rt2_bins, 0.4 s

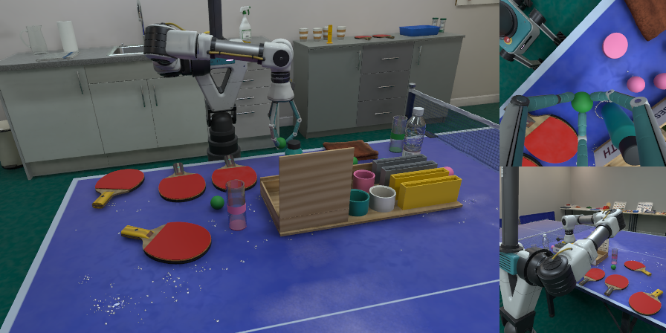R 523 124 97, 1 0 -100, 97 26 1, 31, tips 0 -23 198, 18 10 198, -20 10 198. Base. Camera 1635 -228 576, -88 19 -44, 23 97 -4

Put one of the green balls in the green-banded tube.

0 128 128 153 128 128 128 231 128 128 128 128 128 128 128 128 128 128 128 128
